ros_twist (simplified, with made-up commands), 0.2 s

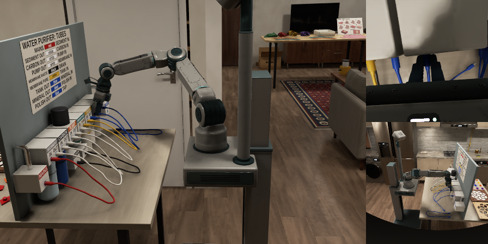R 638 -194 199, 31 -1 -95, -1 -100 1, 12. Base. Camera 21 1564 768, 10 -94 -33, -100 -9 -4

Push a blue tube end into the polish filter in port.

twist: {linear: {x: 0.003, y: -0.001, z: 0.000}, angular: {x: 0.00, y: 0.00, z: 0.00}}
gripper: {position: 0.000}
cmd_vel: {linear: {x: 0.000, y: 0.000}, angular: {z: 0.00}}
